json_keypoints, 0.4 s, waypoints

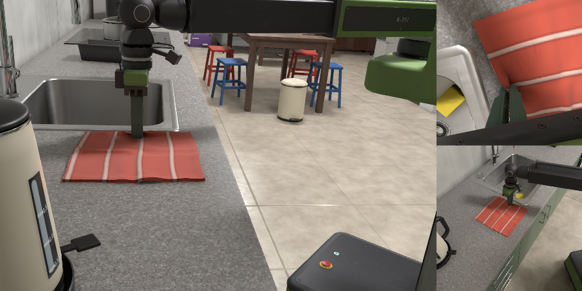R 422 795 925, 0 0 -100, -70 71 1, 5. Camera -272 1434 1261, 55 -75 -36, -79 -61 6
{"arm": {"points": [422.2, 794.9, 1045.2, 430.6, 786.4, 925.1, 413.0, 804.2, 925.2]}}

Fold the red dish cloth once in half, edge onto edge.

{"arm": {"points": [420.2, 796.8, 1045.0, 426.9, 790.0, 925.0, 412.8, 804.2, 925.1]}}
